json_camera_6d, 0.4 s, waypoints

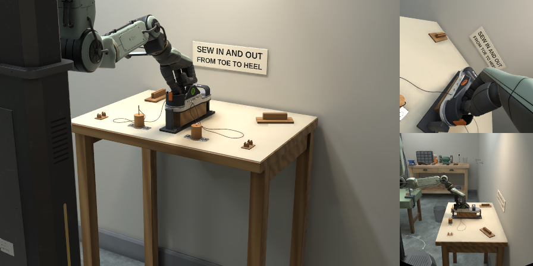R -57 -116 1807, 26 95 20, 47 -30 83, 0, tips 19 48 149, 22 66 151, 8 52 86, -13 48 77. Base. Camera 1380, 1 -95 -33
{"arm": {"position": [-0.057, -0.116, 1.807], "rotation": [-0.844, 0.119, 0.523, 0.470, -0.304, 0.829], "gripper": 0.000, "thumb": [0.019, 0.048, 0.149], "index": [0.022, 0.066, 0.151], "middle": [0.008, 0.052, 0.086], "ring": [-0.013, 0.048, 0.077]}, "base": [0.000, 0.000, 0.000]}

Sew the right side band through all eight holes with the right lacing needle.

{"arm": {"position": [-0.064, -0.121, 1.812], "rotation": [-0.791, 0.055, 0.609, 0.571, -0.291, 0.768], "gripper": 0.000, "thumb": [0.019, 0.051, 0.148], "index": [0.023, 0.063, 0.150], "middle": [0.008, 0.052, 0.088], "ring": [-0.013, 0.048, 0.078]}, "base": [0.000, 0.000, 0.000]}
